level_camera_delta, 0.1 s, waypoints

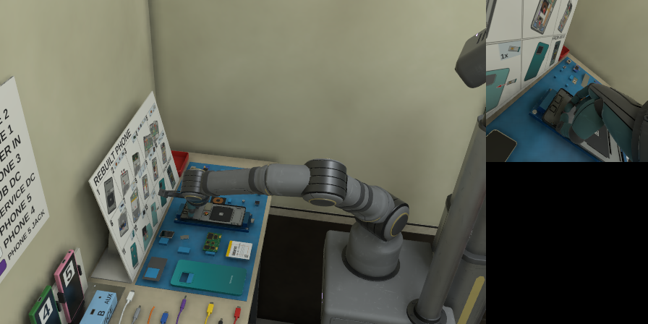R -113 902 1051, -17 99 3, 22 1 98, 0, tips 15 30 90, 15 48 92, 6 36 55. Base. Camera 928, 2 57 82, 100 -3 0

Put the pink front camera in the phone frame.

R500500500500500500507t500495500i499506500m500500504 B500500500
